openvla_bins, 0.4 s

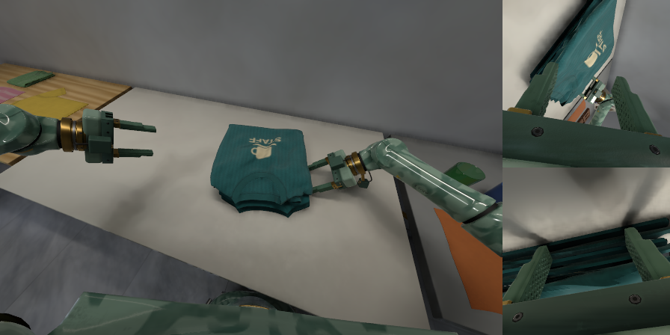R 201 38 564, -76 35 55, -9 77 -63, 80. L -270 -69 441, 75 -2 66, 36 -83 -43, 59. Base. Camera 488, 0 -62 -78

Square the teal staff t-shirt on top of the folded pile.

126 126 129 128 128 128 186 128 128 128 128 128 128 137 128 128 128
